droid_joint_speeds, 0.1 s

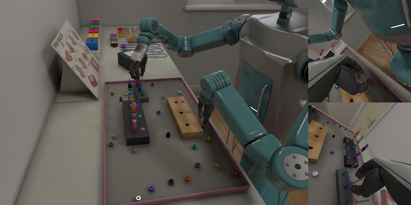R joints 63 38 -28 98 69 -87 -15, 576 -218 107, 0 0 -100, 64 77 0, 27, tips 15 26 124, 24 68 125, 6 68 125. L joints 61 37 -53 126 83 -81 -25, 370 64 54, 0 0 -100, 18 98 0, 27, tips 15 -26 124, 24 -68 125, 6 -68 125. Torso joints 204. Base. Camera 686 693 547, -17 -83 -54, -98 18 3

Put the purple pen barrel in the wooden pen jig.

[-0.01, 0.00, 0.00, 0.00, 0.00, 0.01, -0.01, 0.72, 0.000, 0.000, 0.000, 0.000, 0.000, 0.000, 0.000, 0.000, 0.000, 0.00, 0.00, 0.00, 0.00, 0.00, 0.00, 0.00, 0.72, 0.000, 0.000, 0.000, 0.000, 0.000, 0.000, 0.000, 0.000, 0.000, 0.000, 0.000, 0.000, 0.00]
